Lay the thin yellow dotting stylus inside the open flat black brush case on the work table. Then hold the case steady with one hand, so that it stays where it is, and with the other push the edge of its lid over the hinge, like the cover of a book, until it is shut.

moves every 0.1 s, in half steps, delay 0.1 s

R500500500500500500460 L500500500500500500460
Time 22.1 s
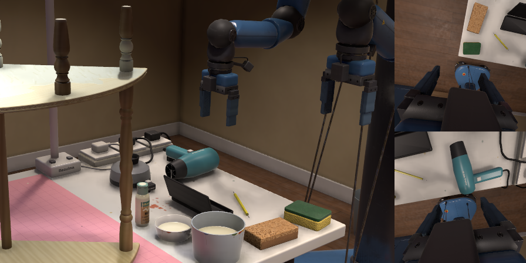C518 R515624677500600500436500577094e566565739 L581596597500600500436500577094e631563654

R499492498498500501460 L489500505501512502460
R494480495498500504460 L473500514502528506460
R489466491495500506500 L456500524503548508500
R485456489491500509460 L440502533503566510460
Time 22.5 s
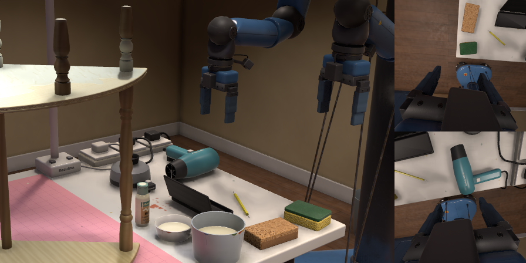C518 R514621677498600499436500577080e566565739 L577596599497600501448498585083e631563654

R482452488493500510471 L433502537505574514460
R481450487493500510500 L432502539505576514500
R482448486491500509500 L432502539505576514500
R482450486491500509500 L433504537505574514500
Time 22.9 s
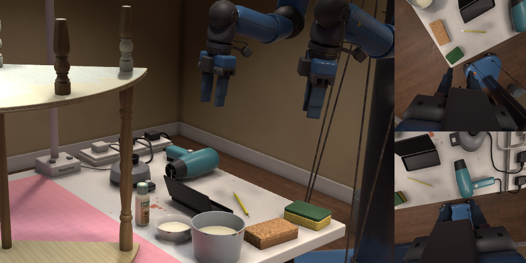C518 R510610674491599492436500577044e566565739 L562597607490599508503492600036e626561654

R480450485493500510500 L435504539505574514500
R480450485493500510500 L435504539505576514500
R480452485493500510500 L435504539505576514500
R478454483493500510500 L436506538505576514500
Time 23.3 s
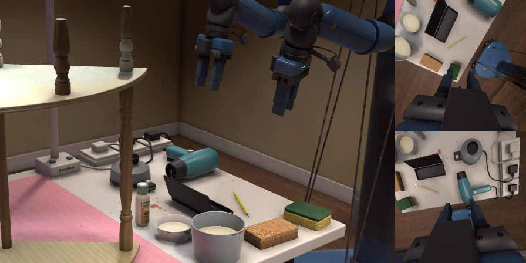C518 R506599670483598486436500577044e565564738 L547598616488598519559492581036e618556653

R473454480491500509500 L436506538505576514500
R469456478490498510500 L436506538505576514500
R473470480493498510500 L446506531504564512500
R478484483495500506500 L462504522501546509500
